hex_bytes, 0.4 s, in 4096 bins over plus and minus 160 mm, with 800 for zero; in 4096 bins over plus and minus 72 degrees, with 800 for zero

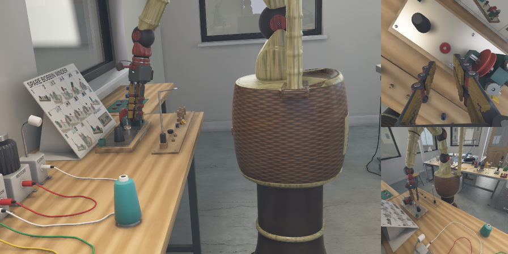R -226 379 1547, -18 98 -11, -52 -1 85, 35. Base. Camera 471, -2 28 96, 100 7 0

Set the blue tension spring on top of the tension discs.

3C77C47A081C75C730D15800800800
